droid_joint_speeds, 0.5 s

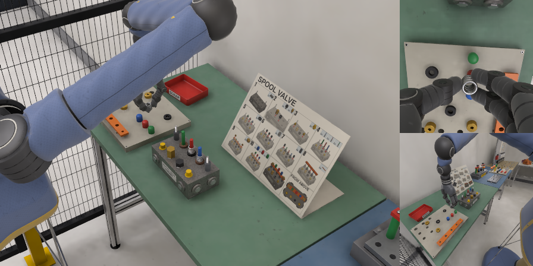R joints 115 16 -113 114 -66 16 14, 644 41 113, 0 0 -100, -99 12 0, 11, tips 0 -17 176, 15 16 178, -15 17 178. Torso joints 670. Base. Camera -191 -1191 1174, 51 59 -63, 75 -66 0

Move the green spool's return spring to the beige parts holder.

[-0.12, -0.39, 0.05, -0.32, 0.02, 0.01, 0.10, 1.00, 0.000, 0.000, 0.000, 0.000, 0.000, 0.000, 0.000, 0.000, 0.000, 0.002, 0.000, 0.000, 0.000]
